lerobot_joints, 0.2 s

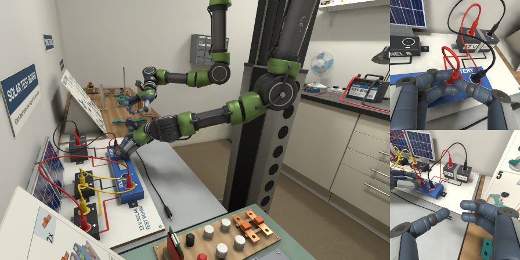R joints 36 -16 104 58 -103 13, 437 -252 136, 73 30 -61, 43 -90 7, 17, tips 0 -18 130, 12 17 131, -12 17 130. L joints -26 -3 75 78 -37 31, 524 -65 56, 73 -31 -61, -28 -95 15, 0, tips 0 6 128, 12 -14 131, -12 2 127. Torso joints 736. Base. Camera 608 632 421, -46 -80 -37, -88 47 8
{"right_j1.pos": 36.0, "right_j2.pos": -15.6, "right_j3.pos": 103.8, "right_j4.pos": 57.8, "right_j5.pos": -103.2, "right_j6.pos": 12.8, "right_grip.pos": 14, "right_thumb_x.pos": 0.0, "right_thumb_y.pos": -17.8, "right_thumb_z.pos": 129.6, "right_index_x.pos": 11.5, "right_index_y.pos": 16.8, "right_index_z.pos": 130.6, "right_middle_x.pos": -11.5, "right_middle_y.pos": 16.8, "right_middle_z.pos": 130.4, "left_j1.pos": -26.4, "left_j2.pos": -2.6, "left_j3.pos": 74.8, "left_j4.pos": 77.9, "left_j5.pos": -37.2, "left_j6.pos": 31.4, "left_grip.pos": 0, "left_thumb_x.pos": 0.0, "left_thumb_y.pos": 6.1, "left_thumb_z.pos": 127.7, "left_index_x.pos": 11.5, "left_index_y.pos": -13.5, "left_index_z.pos": 131.0, "left_middle_x.pos": -11.5, "left_middle_y.pos": 2.0, "left_middle_z.pos": 126.8, "t1.pos": 735.5, "forward.pos": 0.0, "left.pos": 0.0, "turn_left.pos": 0.0}

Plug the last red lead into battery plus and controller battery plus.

{"right_j1.pos": 35.9, "right_j2.pos": -15.5, "right_j3.pos": 103.7, "right_j4.pos": 57.8, "right_j5.pos": -103.1, "right_j6.pos": 12.9, "right_grip.pos": 14, "right_thumb_x.pos": 0.0, "right_thumb_y.pos": -18.0, "right_thumb_z.pos": 129.6, "right_index_x.pos": 11.5, "right_index_y.pos": 16.9, "right_index_z.pos": 130.3, "right_middle_x.pos": -11.5, "right_middle_y.pos": 17.2, "right_middle_z.pos": 130.5, "left_j1.pos": -26.3, "left_j2.pos": -2.2, "left_j3.pos": 72.9, "left_j4.pos": 79.2, "left_j5.pos": -37.1, "left_j6.pos": 29.8, "left_grip.pos": 0, "left_thumb_x.pos": 0.0, "left_thumb_y.pos": -11.5, "left_thumb_z.pos": 115.1, "left_index_x.pos": 11.5, "left_index_y.pos": 10.4, "left_index_z.pos": 113.1, "left_middle_x.pos": -11.5, "left_middle_y.pos": 10.7, "left_middle_z.pos": 119.3, "t1.pos": 735.0, "forward.pos": 0.0, "left.pos": 0.0, "turn_left.pos": 0.0}
